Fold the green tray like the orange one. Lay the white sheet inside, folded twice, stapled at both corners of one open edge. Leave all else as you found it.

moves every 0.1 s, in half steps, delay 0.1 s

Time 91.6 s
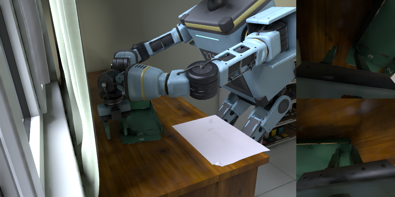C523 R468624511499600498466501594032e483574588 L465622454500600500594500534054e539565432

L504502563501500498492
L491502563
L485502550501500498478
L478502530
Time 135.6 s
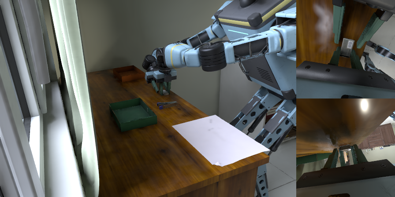C523 R513622562530553421593500536047e554585658 L515623558496599510593500537029e559560488

hold
R500500500
R500500500500500500492
hold
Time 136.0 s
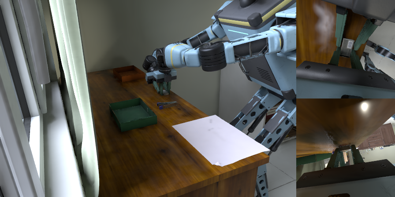C523 R514622561531553421593500536030e554586657 L515623558496599510593500537029e559560488

R500500500
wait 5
R499500502
hold
hold
L500500500500500500505
hold
hold
hold
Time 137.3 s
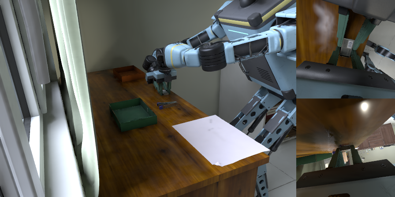C523 R514622561530553421593500536030e554585657 L515623558496599510593500537034e559560488

L503500493
L508500484
L511500476
L511500472
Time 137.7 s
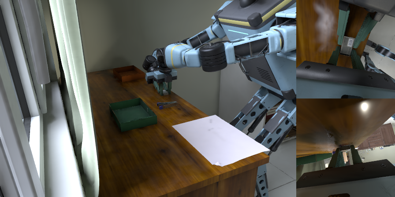C523 R514622561530553421593500536030e554585657 L515623556496599510593500537034e560560486

L509500478
hold
hold
hold
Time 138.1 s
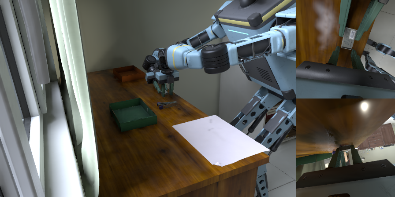C523 R514622561530553421593500536030e554585657 L517623552496599510593500537034e560560481

L500500500500500500492
hold
R500500500500500500497
hold
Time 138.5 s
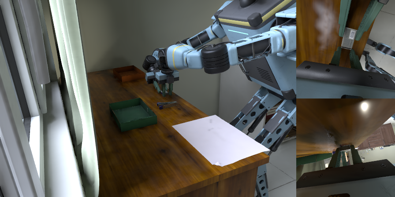C523 R514622561530553421593500536030e554585657 L517623552496599510593500537026e560560481

L501500498
L503500493
L504500489
L505500487
L504500491
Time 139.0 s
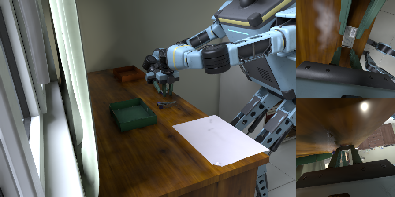C523 R514622561531553421593500536030e554585657 L517623551496599510593500538026e561560480

L502500494
L501500498500500500514
hold
hold
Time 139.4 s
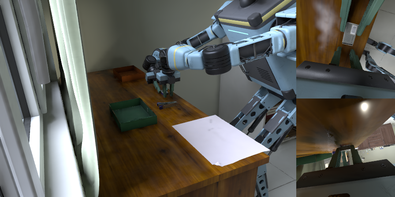C523 R514622561531553421593500536030e554585657 L518623549496599510593500538027e561560478

hold
hold
hold
L494500515500500500496
L490500526500500500486
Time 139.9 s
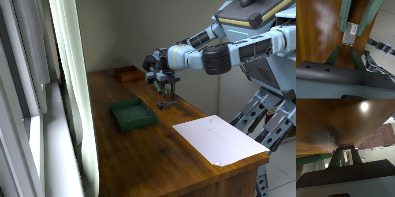C523 R514622561531553421593500536030e554585657 L518623549496599510593500538039e561560478

R500500500 L492500521
L497500507
hold
hold
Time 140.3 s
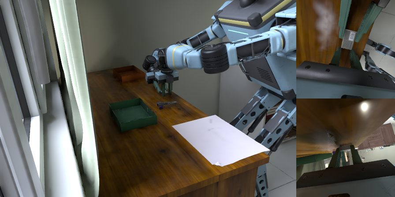C523 R514622561531553421593500536030e554585657 L517623553496599510593500537026e560560482

hold
L500500500500500500514
hold
hold
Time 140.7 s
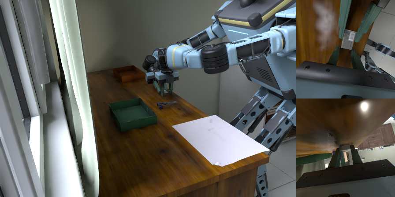C523 R514622561531553421593500536030e554585657 L517623553496599510593500537040e560560482

hold
L499500502
L496500509
L494500517e497494520
L491500522e496494526
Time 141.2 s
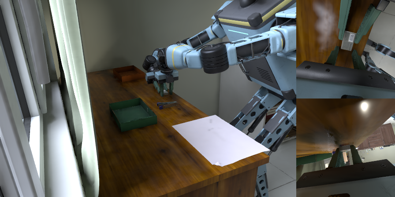C523 R514622561531553421593500536030e554585657 L516623554496599510593500537040e560560483

L490500520e496496526
L495502513
L499500504500500500487
hold
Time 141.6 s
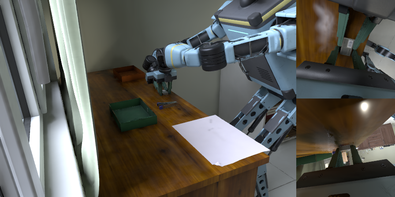C523 R514622561531553421593500536030e554585657 L515624558496599510593500538040e560560488

hold
L499500502
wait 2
R501500498500500500517
hold
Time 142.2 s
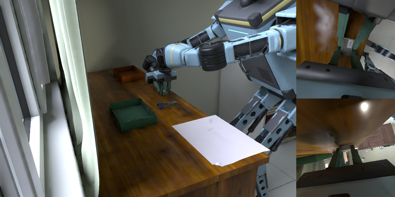C523 R514622561531553421593500536030e554585657 L515624558496599510593500537029e560560488

R500500500
hold
R499498504
R494496515
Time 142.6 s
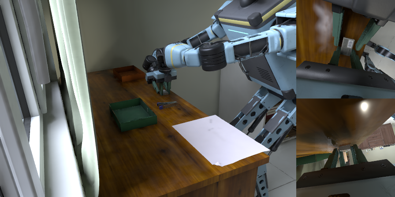C523 R514622561531553421593500536047e554585657 L515623558496599510593500537030e560560488

R489492528
R487490536
R487490534498496506496
R494492517491474535500
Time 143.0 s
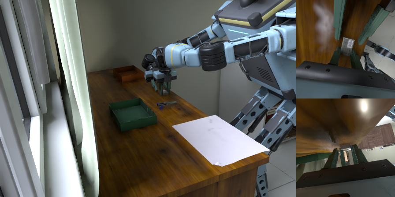C523 R512620566530553421593500536047e555584659 L515623558496599510593500537030e560560488

R501494503481450566493
R505496493476438579500
R503498493478438581496e495502492
R502496494477438583500e495498496
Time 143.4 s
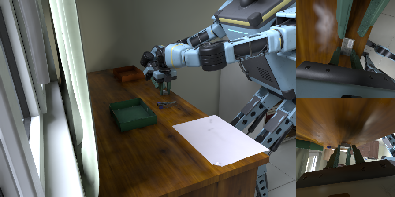C523 R511619568532556424571539559039e554584658 L515624558496599510593500537030e560560488

R502496494475436583496
R502496494475436583500
R503498493477442577500
R504506489486464548500
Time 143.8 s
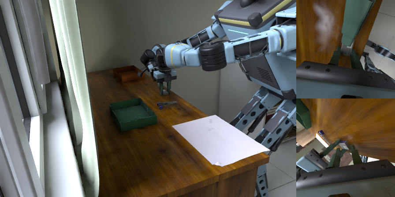C523 R512618567530562428504575566031e554585657 L515623558496599510593500537030e560560488

R506512483495486518500
R505510482
R503504486
R504500489
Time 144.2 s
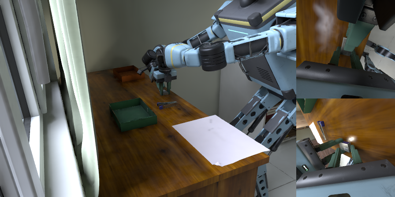C523 R513620564528564429477577560031e554587656 L515624558496599510593500537030e560560488

R505500487
R504500491
R501500498
R496494516
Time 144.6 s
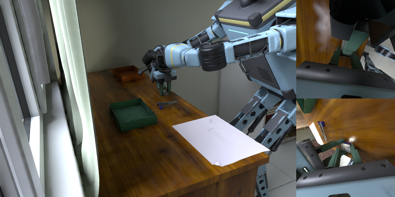C523 R513620562528565429477576560031e554587655 L515624557496599509593500537030e560560488

R491490531500504494504
R489494528508526467500e501486515
R494500517518550436504
R497502507524560421500
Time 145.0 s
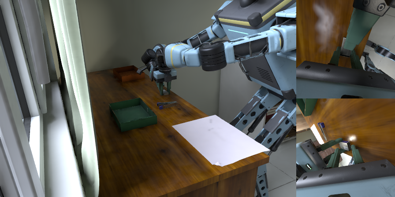C523 R512619566529563428489577563035e554585657 L515623558496599510593500537030e560560488

R500504506525562417504
R498502506523562417500
R498504506523564417504
R498504506525564417500e501492513
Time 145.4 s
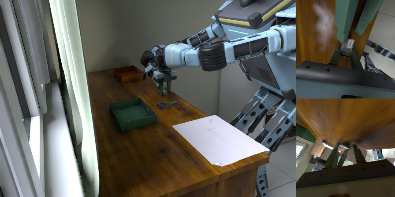C523 R511619568532558425559550563043e554585658 L515623558496599510593500537030e560560488

R499504504523558423500
R500502494514536452500
R505504481505514482500
R509506476
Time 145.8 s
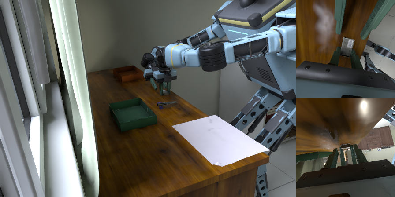C523 R511620568531553421593501537047e555584660 L515624558496599510593500537030e559560488

R511508476
R509508476
R509508478
R505504487
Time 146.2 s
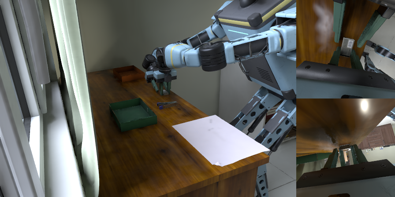C523 R513621563530553421593500536047e554585658 L515623558496599510593500537030e559560488

R501502496500500500490
R500500500
hold
hold
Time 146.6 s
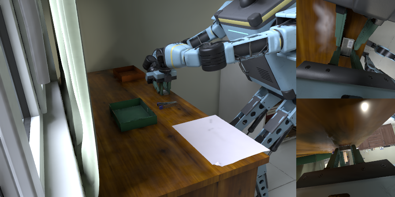C523 R514622561530553421593500536037e554586657 L515623558496599510593500537030e559560488

R500500500500500500491
hold
L500500500500500500509
hold
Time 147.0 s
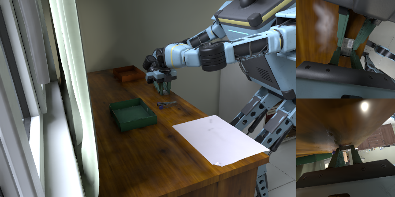C523 R514622561530553421593500536030e554586657 L515624558496599510593500537030e559560488

hold
hold
L501500498
L504500489
L508500479
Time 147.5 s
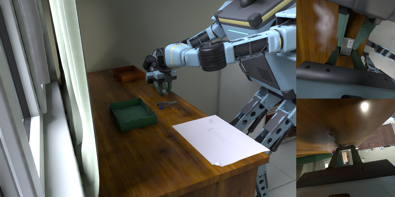C523 R514622561530553421593500536030e554586657 L515623557496599510593500537039e559560488

L509500476
L510500478
L507500488
L501500496
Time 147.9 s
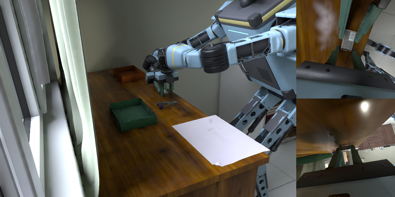C523 R514622561530553421593500536030e554586657 L517623553496599510593500537039e560560482

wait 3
L499500502
L497500503
hold
hold
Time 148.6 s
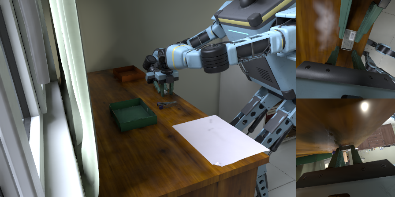C523 R514622561530553421593500536030e554586657 L516623553496599510593500537039e560560482

hold
L500500500500500500488
hold
hold
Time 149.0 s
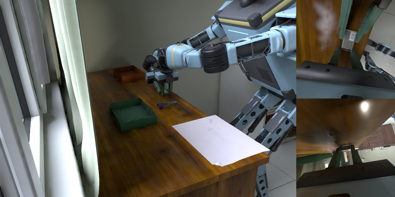C523 R514622561530553421593500536030e554586657 L516623553496599510593500537028e560560483

L500500500500500500497
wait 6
L501500496
L504500491
L504500489
L504500489
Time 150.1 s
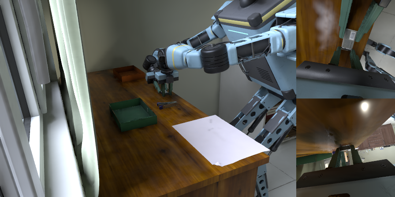C523 R514622561530553421593500536030e554586657 L517623552496599510593500537028e560560482

L503500493
hold
hold
L500500500500500500512
hold
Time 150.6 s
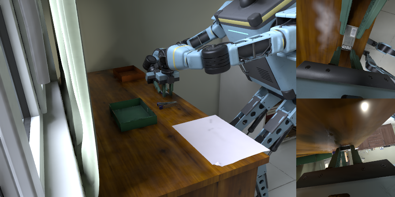C523 R514622561530553421593500536030e554586657 L517624551496599510593500537028e561560480

hold
hold
L500496500
L501476496
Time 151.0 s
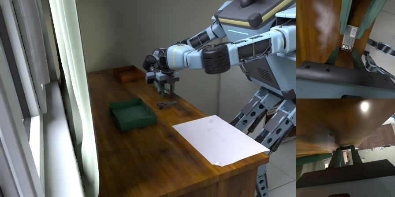C523 R514622561530553421593500536030e554586657 L517624551496599510593500537040e561560480

R500496500 L504452491
R500480500 L504442489e497462484
R497464501499502502500 L504446484502500501517
R488466504500510522500 L504468461515498506500
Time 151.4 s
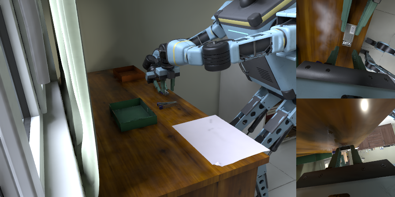C523 R514620561530553421593500536030e554585657 L518615549496599510593500537040e560556477

R476476506501520541500 L506494434530498511529
R470478506500526551500 L505506419535500515500
R469478508499528553500 L505506420537500516521
R470476512500528556500e527478547 L506504423537500514500
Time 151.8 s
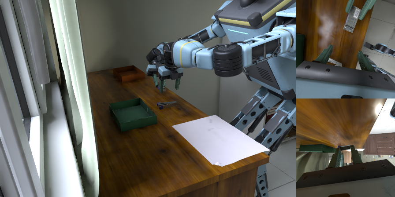C523 R510614562506558419594524524030e558582665 L519612537489596527593500538075e568558457

R470476510501528554500e524480539 L506504423537500514521e583532399
R473474509500526551500e524496526 L505504425536500513500e583526416
R476474508499522549500e532528510 L504502429534500513500
R487486506505522543500e541560494 L502502449522500510500
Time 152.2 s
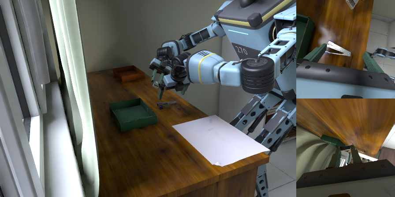C523 R504609564468553421581559506030e563579673 L520613521479583551593500538110e585565436

R506502502512524535500e545578478 L501500479509500505500
R515508501516526530500
R517510500520526531500 L499502502
R519508501522528532500
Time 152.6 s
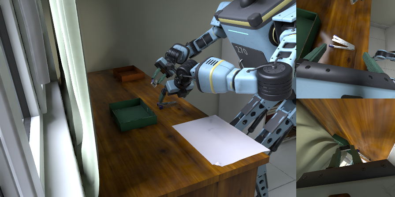C523 R504608565442545432563578499030e572592670 L520613514475577559593501538110e592567430

R522508500521528534500
R523508500520528533500
R523506500520528533500
R523506500521530534500
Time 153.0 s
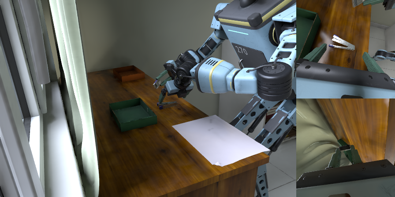C523 R509609565421538452542591501030e581607660 L520613514475577559593501538110e592567430

R525504501522530532500
R522504500522520532500
R513506499526506533500e523510491
R507508498530496535500e508494514
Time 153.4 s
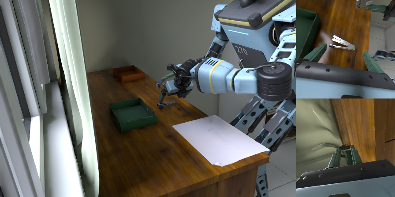C523 R514610565406523474521597510030e592617649 L520613514475577559593500538110e592567430

R504508500530492535500e502490522
R505508498530490533500 L500500500
R505508498530490533500
R505510498530490533500
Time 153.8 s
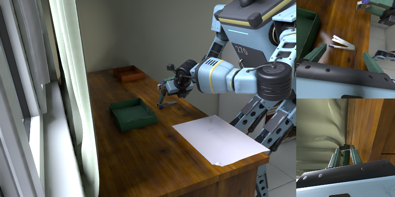C523 R515612564404505472496595532030e593616653 L520613514475577559593500538110e592567430

R505510498530490533500
R506508496524492526500
R503504499514496514500
R500500500
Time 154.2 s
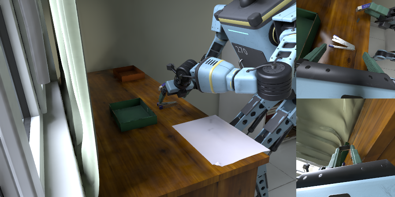C523 R517614564407489465472582549030e593614656 L520613514475577559593500538110e592567430

hold
hold
hold
R497496501485504488500e497502497
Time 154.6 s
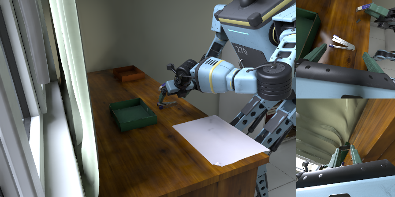C523 R517614564407489464471581551030e593614656 L520613514475577559593500538110e592567430

R495492502471506474500
R494490504466508470500
R496490505466508470500
R497490503466508470500
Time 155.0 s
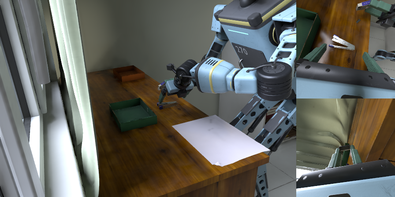C523 R516613564405499470488593535030e593615654 L520613514475577559593500538110e592567430

R495490502466508470500e499508485
R495490502466508470500e497506484
R492490503466506470500e493504489
R484492503472494468500e485492507
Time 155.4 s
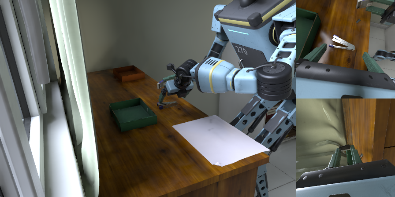C523 R515610565404513474511599510030e594617651 L520613514475577559593501538110e592567430

R477494500477480465500e477480528
R474492501479472464500e462464543
R475490499479470464500e447448555
R475490499479470464500e439436560
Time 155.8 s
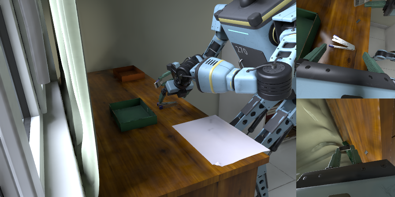C523 R510609565415531457535593497030e589613655 L520613514475577559593501538110e592567430

R477492500479470464500e441428559
R478492500479470464500
R478490500479470464500
R482490502480472467500
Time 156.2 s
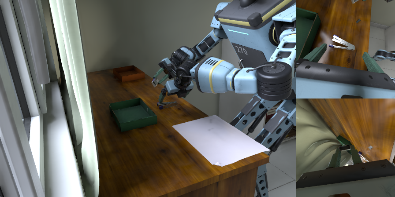C523 R505607565436542435559581494030e577599667 L520613514475577559593500538110e592567430

R484490503484476470500
R486492508487478472500
R492498521494480470500
R497502531499482468500e486462514
